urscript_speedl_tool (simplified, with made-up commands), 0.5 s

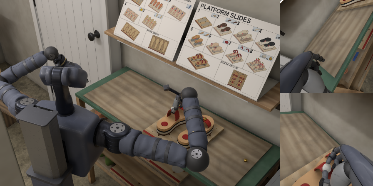R 149 1072 1319, -33 94 9, 25 0 97, 9, tips 17 30 107, 18 62 108, 6 44 68, -10 42 60, -21 40 54. L -362 1070 1561, 0 100 0, -96 0 -29, 72, tips 15 12 123, 15 -105 123, 6 -43 74, -10 -41 66, -22 -39 60. Base. Camera 1991, -1 59 81, 100 1 0

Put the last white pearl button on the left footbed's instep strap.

right: speedl(in_tool([0.002, 0.000, -0.007, 0.00, 0.00, 0.00]), a=5)
right: rq_move(218)
right: set_thumb([0.000, -0.012, 0.002])
right: set_index([-0.002, 0.014, 0.004])
right: set_middle([0.000, 0.000, 0.000])
right: set_ring([0.000, 0.000, 0.000])
right: set_little([0.000, 0.000, 0.000])
left: speedl(in_tool([0.000, 0.000, 0.000, 0.00, 0.00, 0.00]), a=5)
left: rq_move(65)
left: set_thumb([0.000, 0.000, 0.000])
left: set_index([0.000, 0.000, 0.000])
left: set_middle([0.000, 0.000, 0.000])
left: set_ring([0.000, 0.000, 0.000])
left: set_little([0.000, 0.000, 0.000])
set_base([0.000, 0.000, 0.000])
